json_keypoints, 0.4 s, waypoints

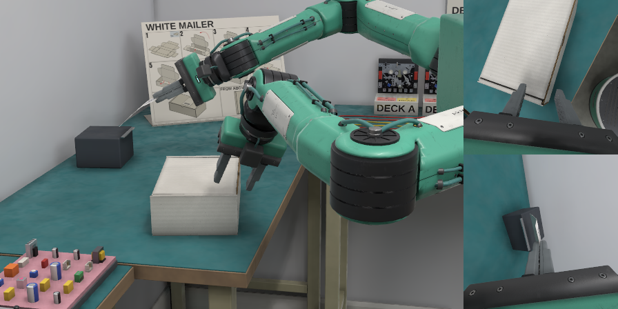R 730 -397 166, 90 -12 -43, 42 -5 90, 0. L 557 47 102, 33 -44 -84, -94 -12 -31, 50. Base. Camera 549 1372 524, 1 -96 -27, -100 0 -2
{"right": {"points": [622.2, -382.8, 216.6, 725.6, -396.6, 156.5, 734.1, -397.6, 174.6]}, "left": {"points": [517.4, 100.0, 202.4, 523.7, 43.1, 91.3, 589.5, 51.4, 112.6]}, "base": [0.0, 0.0, 0.000]}

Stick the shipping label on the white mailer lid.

{"right": {"points": [577.2, -296.5, 224.2, 681.0, -306.8, 164.1, 689.5, -307.5, 182.2]}, "left": {"points": [517.8, 100.2, 202.0, 524.1, 43.4, 90.9, 589.8, 51.7, 112.1]}, "base": [0.1, 0.0, 0.000]}
